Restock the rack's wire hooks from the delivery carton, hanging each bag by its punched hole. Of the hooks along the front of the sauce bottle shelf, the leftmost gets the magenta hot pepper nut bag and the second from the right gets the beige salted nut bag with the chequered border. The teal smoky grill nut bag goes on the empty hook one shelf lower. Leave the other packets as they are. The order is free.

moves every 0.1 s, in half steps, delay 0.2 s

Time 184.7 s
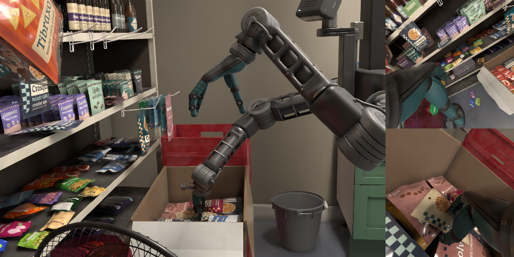C512 R495677663500600500487500599065t515507624i521586626m504588625r487587622e563578675 L512544511500600500600500492096t515512623i521394624m504394625r487393622e582552456

hold
hold
Rm500497500
hold
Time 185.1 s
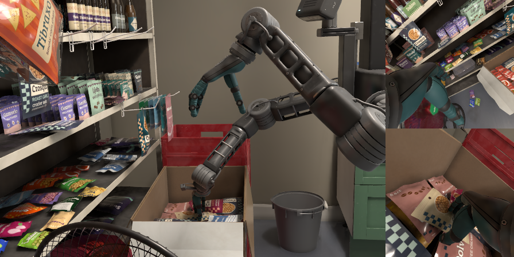C512 R495677662500600500487500599065t515507624i521587626m504587626r487587622e564578675 L512544511500600500600500492096t515512623i521394624m504394625r487393622e582552456

hold
Rm500497499
hold
Rm500497499
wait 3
Ri501500499m501497500
hold
hold
Rm500497500
Ri500500501
hold
Rm499498500
hold
Ri499500500
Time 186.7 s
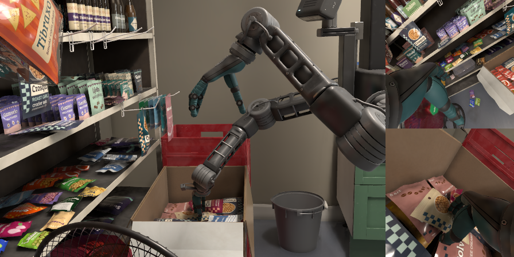C512 R495677662500600500487500599064t515507624i521586626m504586626r487587622e564578675 L512544511500600500600500492096t515512623i521394624m504394625r487393622e583552456

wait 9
Rm500498499
hold
R500500500497500499500t500490500i500509499m501508499r500509500
R499496503490498499500t500489500i501512500m501511500r500511500
R499492505485496497500i501513499m500512500
R499492510483496498500m500506500
